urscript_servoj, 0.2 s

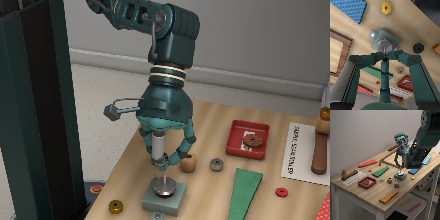R joints 29 25 77 -29 -74 -133, 485 -279 105, 0 0 -100, -27 96 0, 11, tips 0 -12 152, 13 7 152, -13 7 152. Torso joints 835. Base. Camera 853 -910 707, -42 72 -56, 86 51 0
servoj([0.5015, 0.4417, 1.3380, -0.4980, -1.2887, -2.3267])
rq_move(236)
set_thumb([0.000, -0.012, 0.152])
set_index([0.013, 0.007, 0.152])
set_middle([-0.013, 0.007, 0.152])
set_torso([0.835])
set_base([0.000, 0.000, 0.0000])

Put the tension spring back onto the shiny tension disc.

servoj([0.5033, 0.4435, 1.3154, -0.5005, -1.2687, -2.3174])
rq_move(255)
set_thumb([0.000, -0.005, 0.148])
set_index([0.003, 0.002, 0.146])
set_middle([-0.003, 0.002, 0.146])
set_base([0.000, 0.000, 0.0002])
